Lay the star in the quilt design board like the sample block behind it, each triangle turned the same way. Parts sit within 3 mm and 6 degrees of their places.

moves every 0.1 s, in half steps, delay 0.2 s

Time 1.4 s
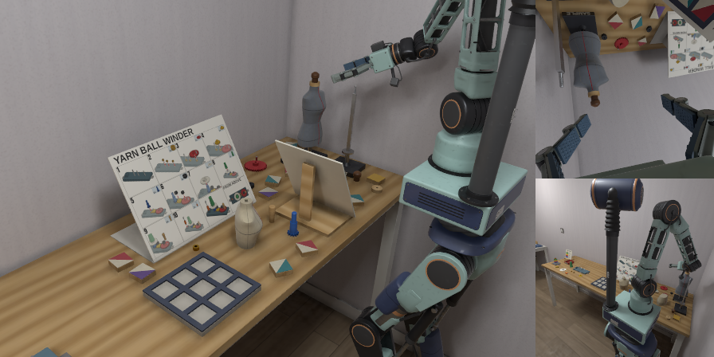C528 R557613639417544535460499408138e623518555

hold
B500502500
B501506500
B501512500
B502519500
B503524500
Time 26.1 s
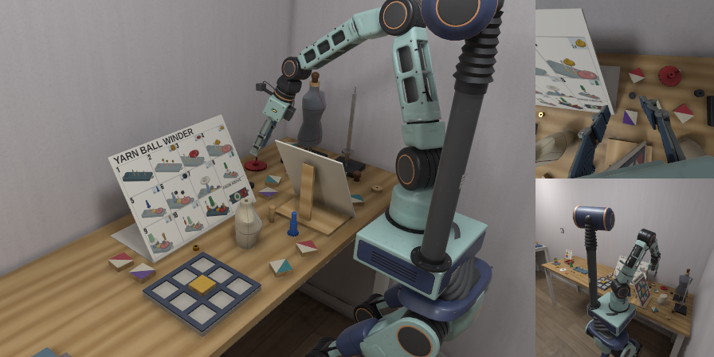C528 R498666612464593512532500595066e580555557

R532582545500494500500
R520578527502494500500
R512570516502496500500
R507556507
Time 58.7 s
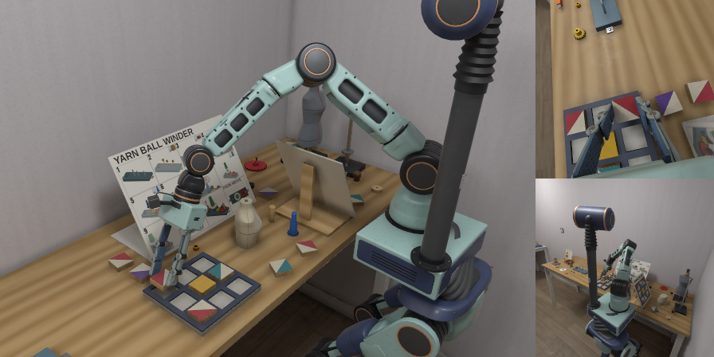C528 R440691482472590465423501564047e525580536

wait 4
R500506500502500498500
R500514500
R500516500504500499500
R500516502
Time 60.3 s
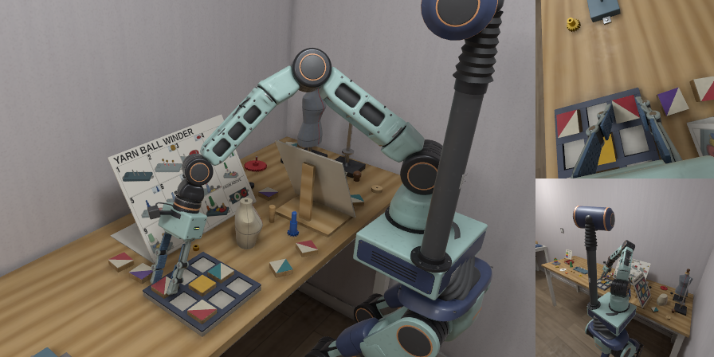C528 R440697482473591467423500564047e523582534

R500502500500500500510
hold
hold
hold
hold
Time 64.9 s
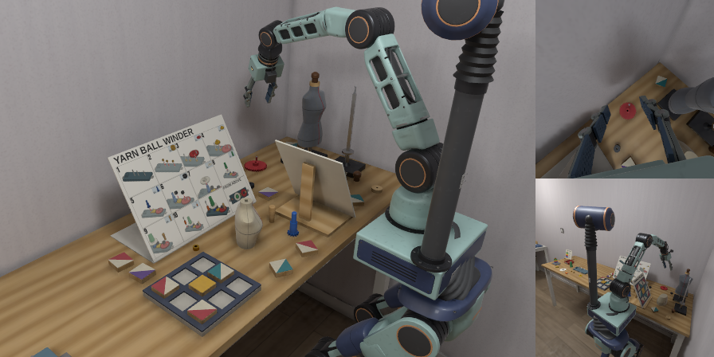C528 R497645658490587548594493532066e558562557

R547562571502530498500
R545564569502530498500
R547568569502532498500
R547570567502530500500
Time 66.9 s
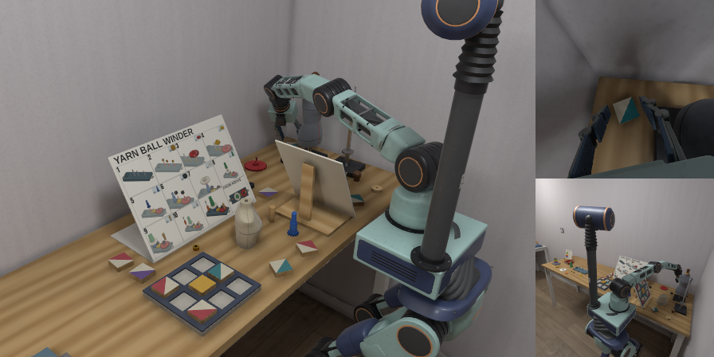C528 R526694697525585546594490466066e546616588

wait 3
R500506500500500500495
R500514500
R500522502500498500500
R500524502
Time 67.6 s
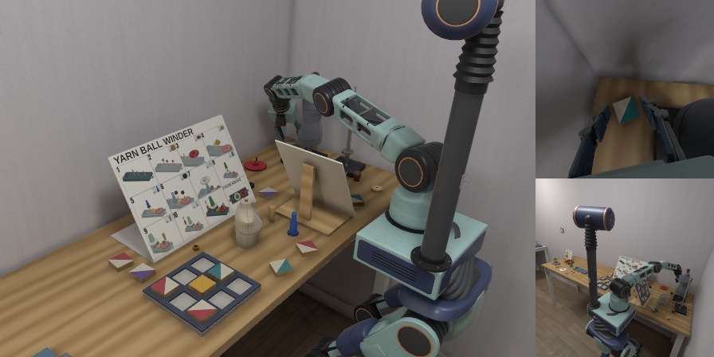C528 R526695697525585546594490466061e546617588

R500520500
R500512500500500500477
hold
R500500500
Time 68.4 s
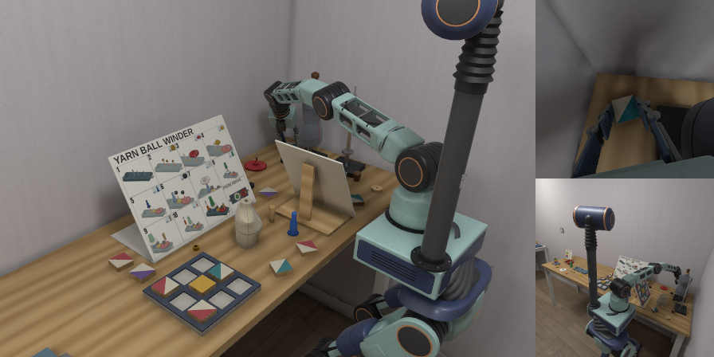C528 R526699697525585546594490467047e546619588

R498476498
R497468495
R493456489500498500500
R490448483500494500500
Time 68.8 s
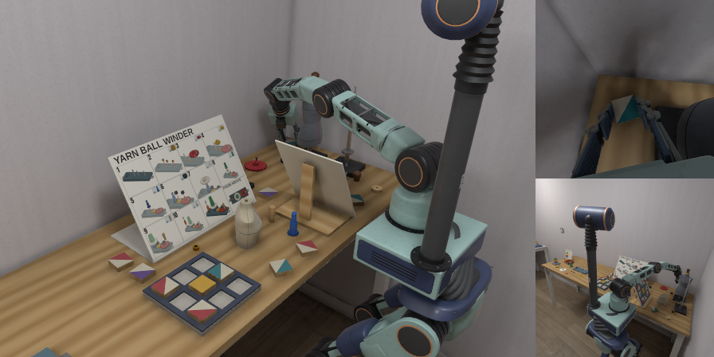C528 R525695697525585546594491467047e546616588

R486438472500492500500
R481432463500492500500
R474430452500492500500
R469428443498490500500
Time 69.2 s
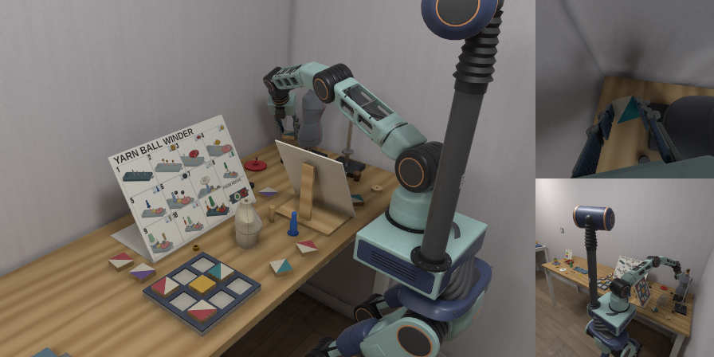C528 R521680690521585548596491473047e544600581

R466426437498490500500
R463428432500490500500
R461432428500490500500e510430445
R460432424498488500500e514436445
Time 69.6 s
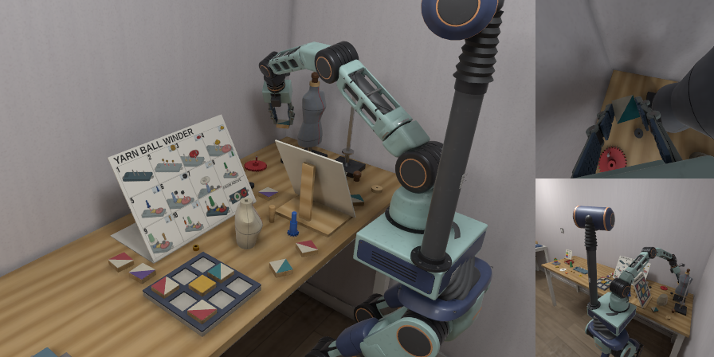C528 R513664675517585550598492481047e544583569

R462438424498488502500
R460440422498488502500
R461442420498490500500
R459446420500490500500
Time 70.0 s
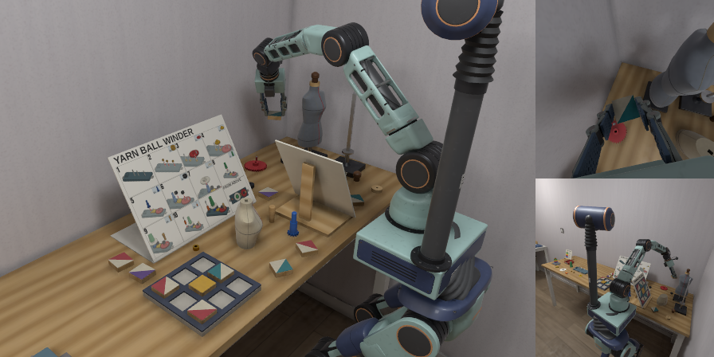C528 R506651660512585551599493489047e547569556

R457448415500488500500
R461450414498488500500
R459454414498488502500
R460460412500488500500
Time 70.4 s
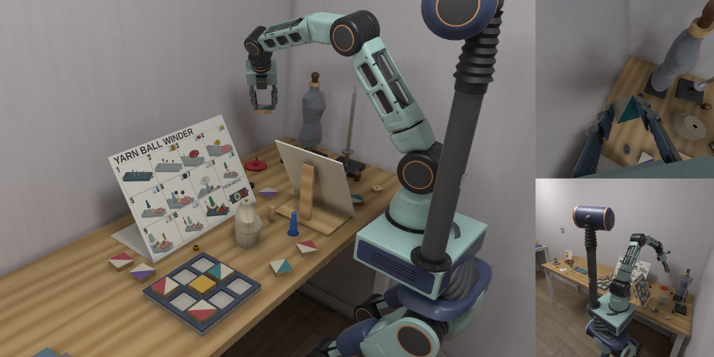C528 R496640642507585552600493498047e550560544

R460464408500488500500
R463468406498488500500
R463474404498486502500
R463484400500486502500
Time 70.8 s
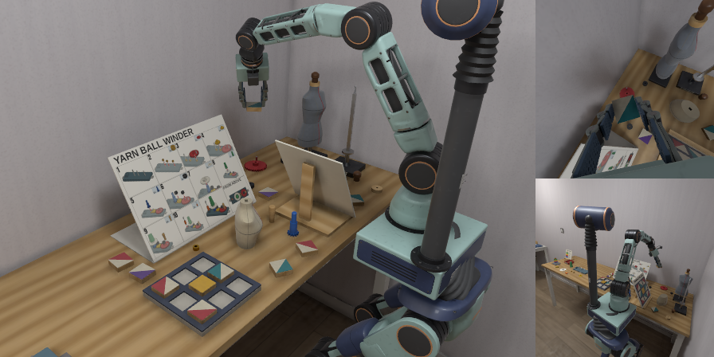C528 R487631622502585552600494508047e555554533

R468494399500488500500
R470502397498488500500
R472514399498488500500
R474522399500486500500
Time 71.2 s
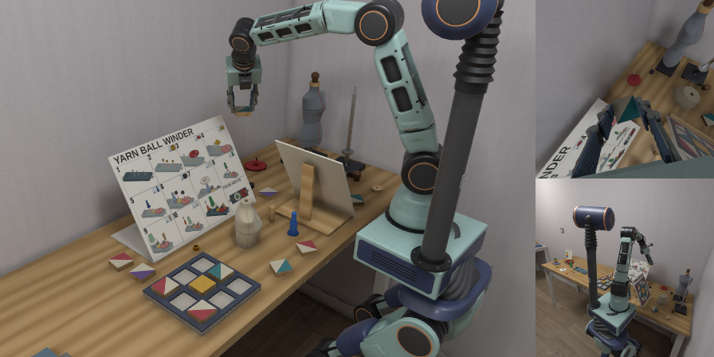C528 R480630600496585552598494518047e559550525

R477530400500486502500
R481536401498486502500
R483542403498486502500
R483546403498486500500
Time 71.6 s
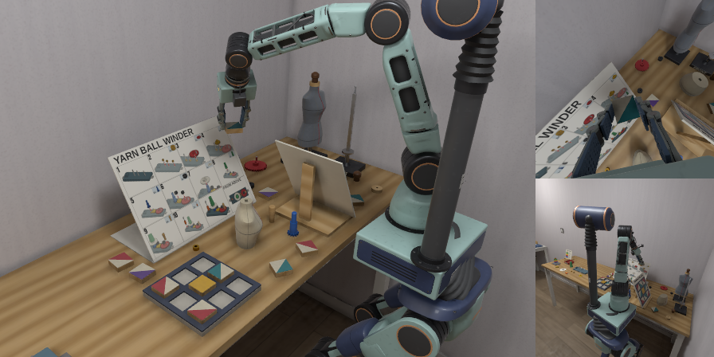C528 R474636578489585551596495528047e562549519

R483548403498486500500
R485550407498486500500
R485550405498484502500
R487548407498486502500
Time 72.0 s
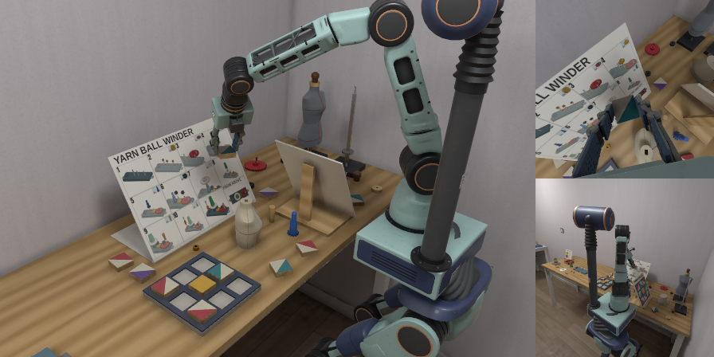C528 R470647557484586549592496538047e560549514

R485550403498486502500
R485546405498484500500
R483542405498484500500
R483544403498484502500
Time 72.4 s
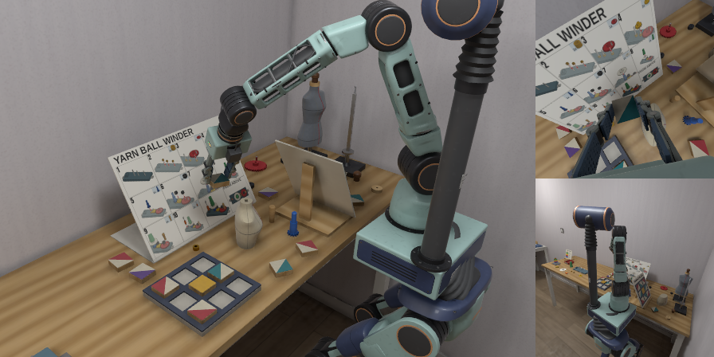C528 R466657536478586546587497548047e556551509

R481544403500484502500
R483540405500486502500
R481540403498484502500
R479540400498484502500
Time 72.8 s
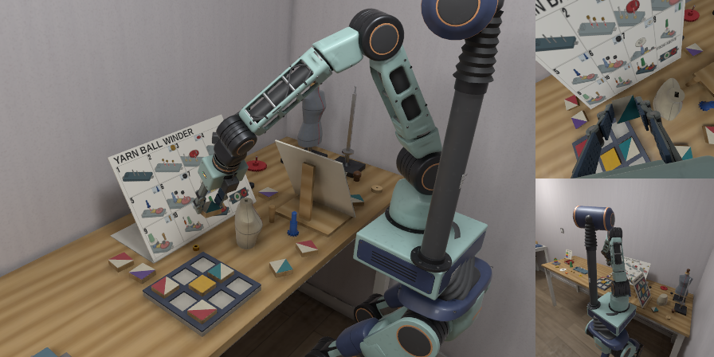C528 R462668512471586543581498559047e550555502

R479542402498484502500
R481542403498484502500
R481544403498482502500
R480542408498484500500e468534467
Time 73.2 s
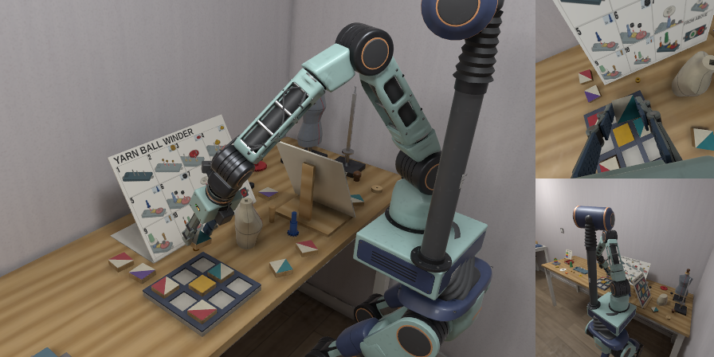C528 R457676493466586539574499567047e543561494

R483542419498486500500e470534470
R485540433498486502500e478532471
R491536450498490502500e485526476
R494528469500494502500e488520482
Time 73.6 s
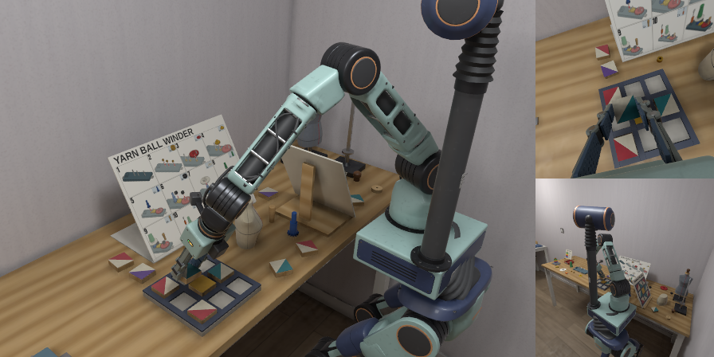C528 R453685475462586534566499575047e537569486

R496520483
R499514494498498500500
R498506500
hold
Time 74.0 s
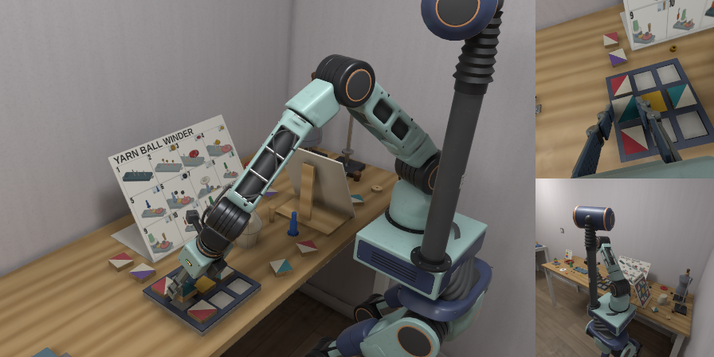C528 R452690470460586533564500577047e535572483

hold
hold
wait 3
R500506500502502498500
R502510500505504497500
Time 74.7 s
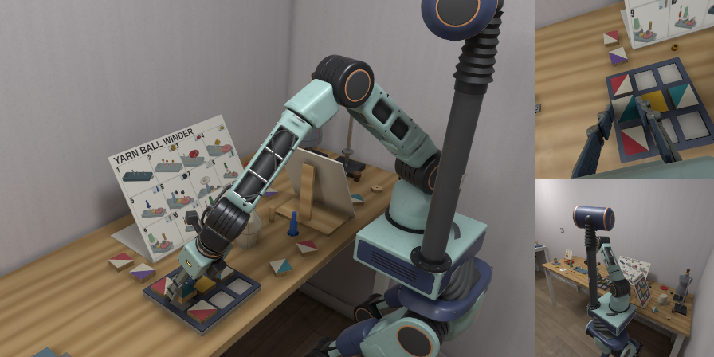C528 R452690470460586532563500577047e535572484

R500512498506506497500
R500512500506506497500
R500514500
R500512500
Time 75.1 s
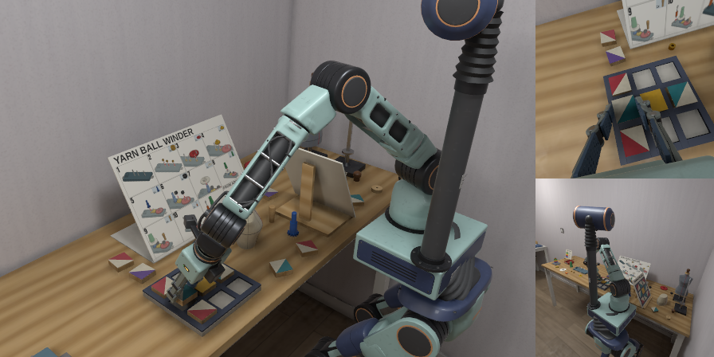C528 R452693470464585538566495575047e532576481

R500508500
R500508500
R500508500
R500508500
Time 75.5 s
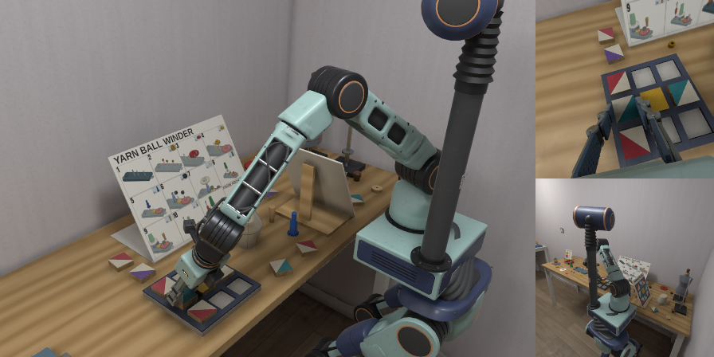C528 R452695470464585538567495574047e532577480

hold
R500502500500502500500
hold
hold
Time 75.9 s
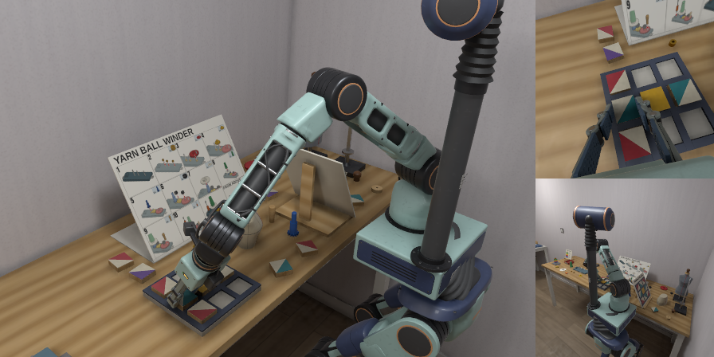C528 R452696470465585538567495574047e531578480

R500502500500500500510
R498502500500500500505
hold
R500502500
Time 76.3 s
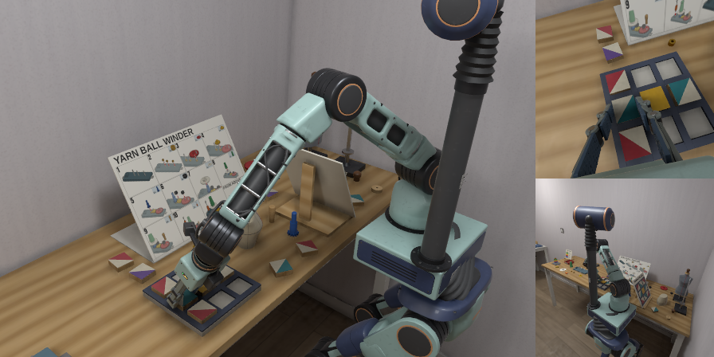C528 R452696470465585538567495574055e531578480

hold
hold
R500492500
R500478500
R500456502
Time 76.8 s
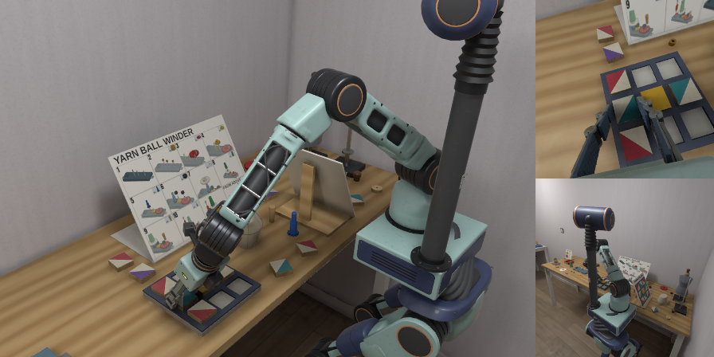C528 R452696470465585538567495574052e531578480

R499444504500502500514
R499440508500504500500
R498450514500504500500
R496468526500504500500
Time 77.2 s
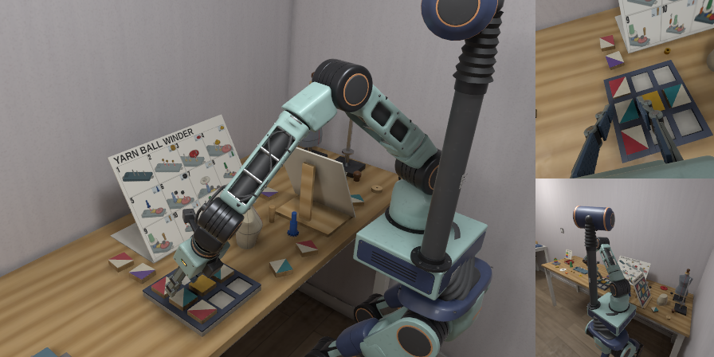C528 R452683471465585539568495573064e535572483

R495484538500504500500
R493494552500504500500
R492498557500504500500
R493502550500504500500
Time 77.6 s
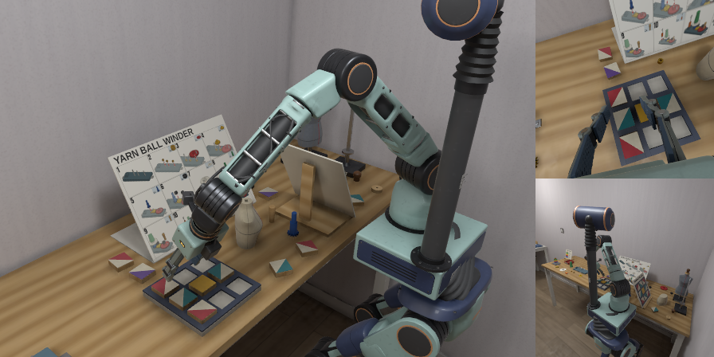C528 R451680481466586539571495571066e536569487

R495504536
R497506520
R499508510
R499506504
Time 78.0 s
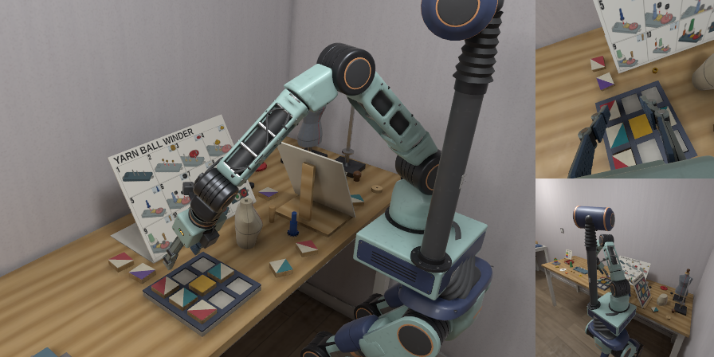C528 R450681487467586540571495570066e536568491

hold
hold
hold
B496503500
B490508500
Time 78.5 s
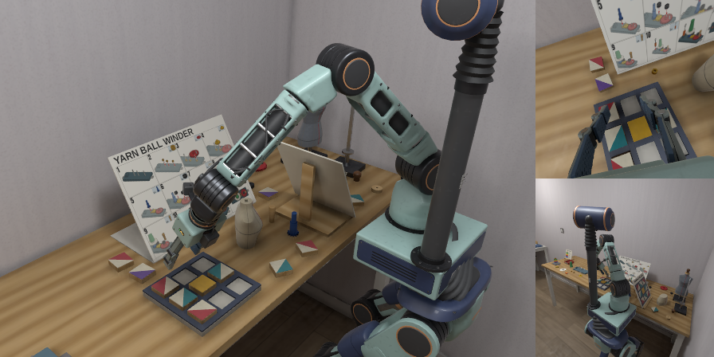C528 R450681488467585540571495570066e536568491

B483514500
B477519500
B471524500
B466528501
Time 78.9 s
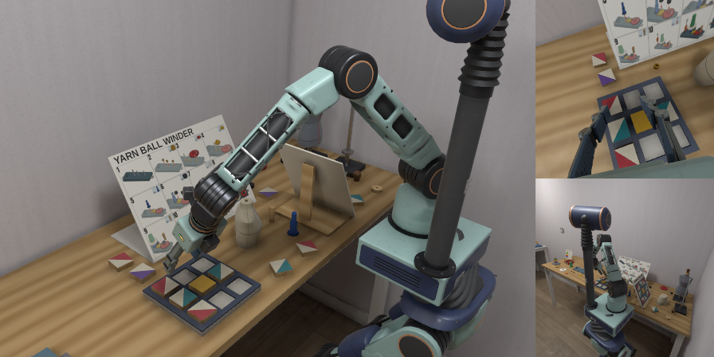C528 R451681479467586540571495570066e537568482

B462531501
B459534500
B458535500
B458535500
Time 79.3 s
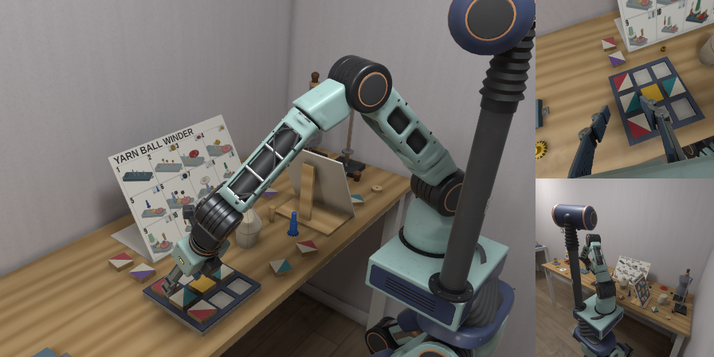C528 R454681458467586540571495570066e540568461

B459534501
B460533501
B463531500
B467527500
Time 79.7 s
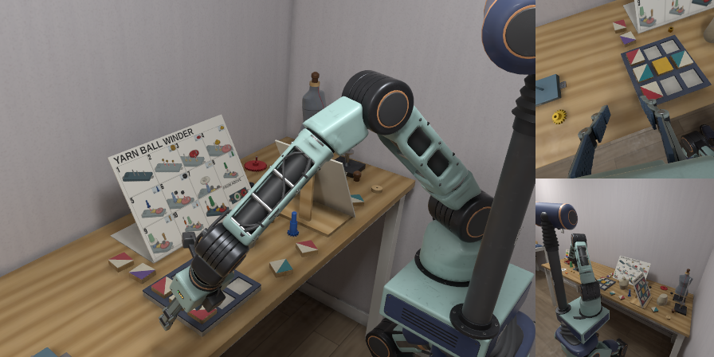C528 R458681431467585540571495570066e543568437

B472523500
B478518500
B485513500
B491507500
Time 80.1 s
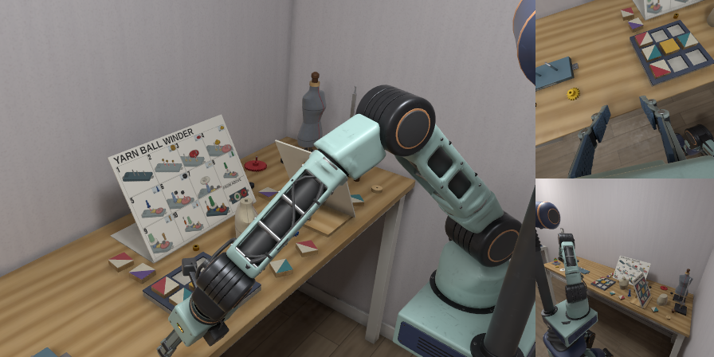C528 R460681416467585540571495570066e546568421

hold
hold
hold
hold
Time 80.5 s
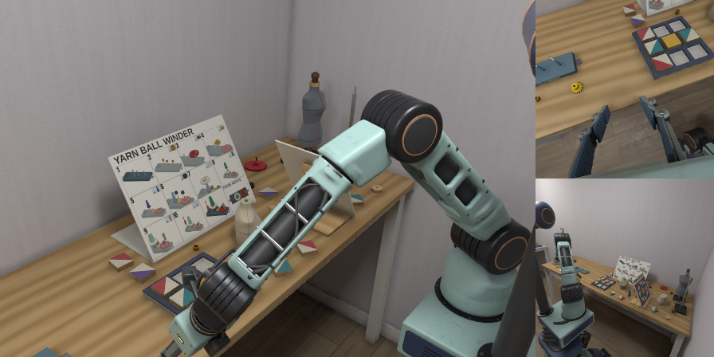C528 R460681415467585540571495570066e546568418

hold
R503498510
R505494525500502500500
R508488546498506500500
R513482566498508500500
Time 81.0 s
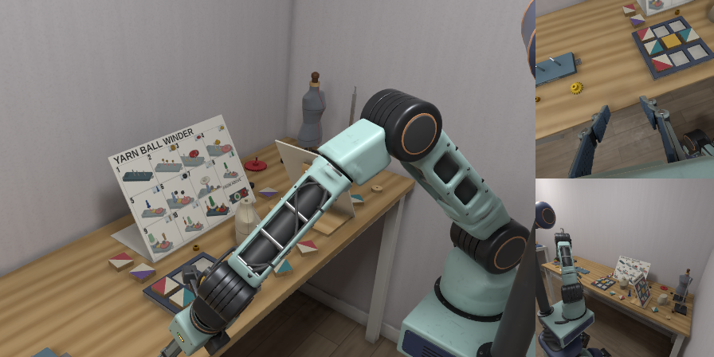C528 R461681418467585540572495570066e547567419

R517476585498510498500
R519472594496512497500
R521468598496514497500
R521466598498514498500
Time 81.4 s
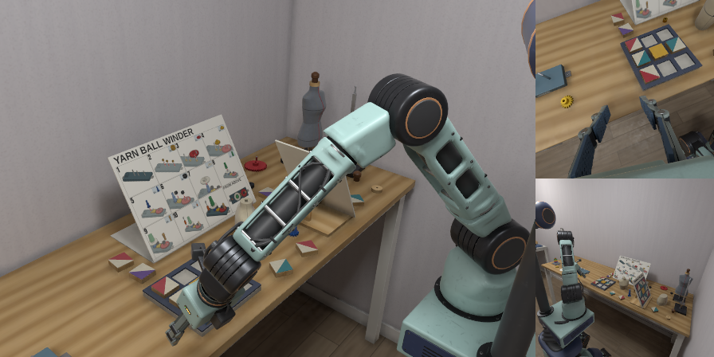C528 R465676435471587540577496564066e551561427

R521464596498512500500
R523462596498512500500
R525460594498512498500
R523460594498510498500
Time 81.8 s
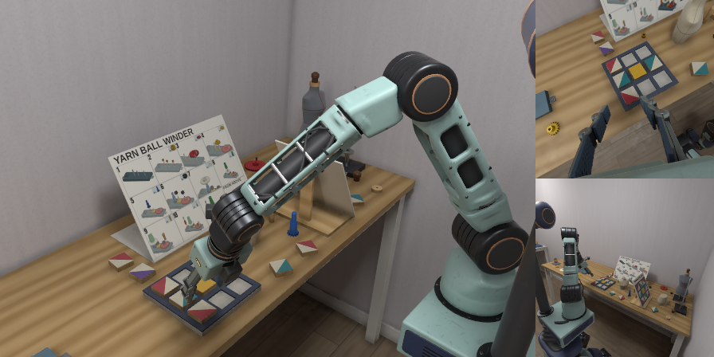C528 R470668456475588541582497557066e559555436

R525460594498510498500
R528460593498510500500
R530460593498510500500
R532460593498510500500
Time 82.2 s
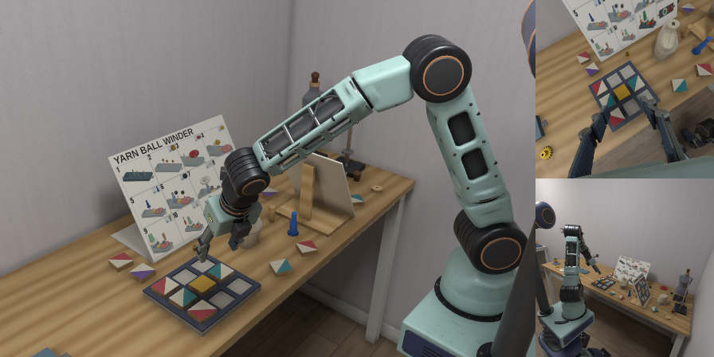C528 R475660474479589541586497551066e566551443

R534460591498510498500
R536462590498510498500
R542464591498510500500
R543464587500508500500
